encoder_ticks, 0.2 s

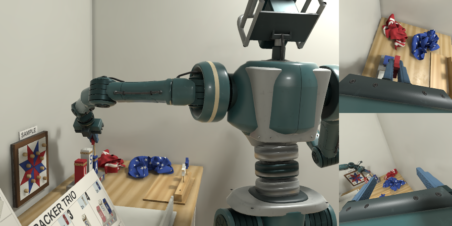R joints 26 19 2 101 80 -62 142, 573 -163 366, 61 79 -7, 78 -62 -10, 110. L joints 85 68 -105 59 -49 41 -51, 586 526 202, 60 -25 -76, -38 -93 1, 12. Torso joints 494. Base. Camera -960 571 582, 96 -23 -17, -23 -97 3
2341,2263,2070,3202,2958,1344,3665,110,3011,2821,851,2720,1493,2513,1468,12,494,0,0,2048

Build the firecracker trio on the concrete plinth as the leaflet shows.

2341,2263,2070,3202,2958,1344,3665,110,3002,2805,858,2692,1503,2520,1456,7,494,0,0,2048
